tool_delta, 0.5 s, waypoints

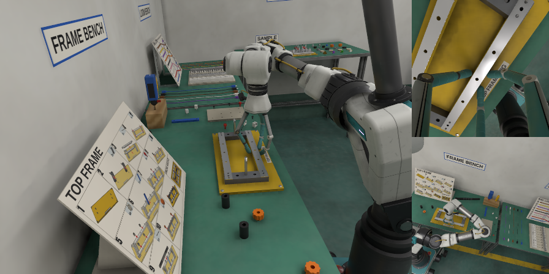R 140 490 828, 0 100 0, 100 0 4, 32, tips 0 -26 200, 17 11 199, -17 11 199. Base. Camera 510, -3 46 89, 100 7 0

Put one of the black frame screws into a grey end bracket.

R500500489500500500510t500499500i506503501m494503501 B500500500
